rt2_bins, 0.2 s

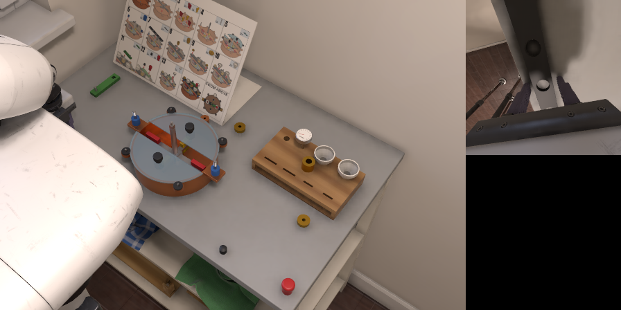R 479 417 835, 0 0 -100, 100 -1 0, 53. Base. Camera 10 -496 1949, 49 36 -80, 59 -80 1

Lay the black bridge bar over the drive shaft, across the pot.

0 128 128 128 128 128 128 225 128 128 128
